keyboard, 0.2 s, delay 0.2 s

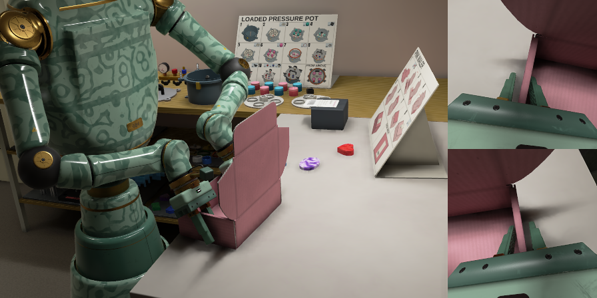R -80 676 1108, 40 84 -37, -49 -14 -86, 28. L 42 676 1315, 52 84 -17, -49 13 -86, 28. Base. Camera 1480, -3 38 92, 100 8 0

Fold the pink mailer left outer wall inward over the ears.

R> d3 r12 w4 i5 z14 L> a1 r11 s4 k2 j4 z14
